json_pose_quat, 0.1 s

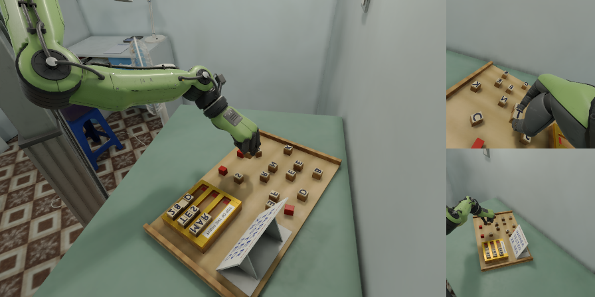R 352 -496 911, 15 0 -99, 32 -95 5, 8, tips 15 31 124, 15 62 125, 7 45 62, -10 43 56. Base. Camera 46 -919 1361, 37 67 -64, 84 -54 -8
{"arm": {"position": [0.352, -0.496, 0.911], "rotation": [0.011, 0.984, 0.164, 0.074], "gripper": 0.008, "thumb": [0.015, 0.031, 0.124], "index": [0.015, 0.062, 0.125], "middle": [0.007, 0.045, 0.062], "ring": [-0.010, 0.043, 0.056]}, "base": [0.000, 0.000, 0.000]}

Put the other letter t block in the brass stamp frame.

{"arm": {"position": [0.311, -0.507, 0.922], "rotation": [0.018, 0.984, 0.160, 0.077], "gripper": 0.000, "thumb": [0.017, 0.046, 0.119], "index": [0.018, 0.047, 0.120]}}
